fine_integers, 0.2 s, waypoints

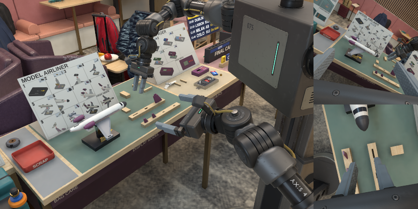R 430 -454 159, 30 16 -94, 49 -87 1, 31. L 440 54 346, 51 -84 -19, -78 -55 30, 110. Base. Camera 667 704 787, -23 -82 -52, -96 29 -3
43034,-45408,15885,-29159,-7738,-5090,3140,43957,5440,34569,18345,-6811,12727,11000,0,0,0

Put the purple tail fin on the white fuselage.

34740,-51338,13211,-29007,-8324,-4896,3140,43967,5458,34575,18350,-6807,12735,11000,11,-1,7
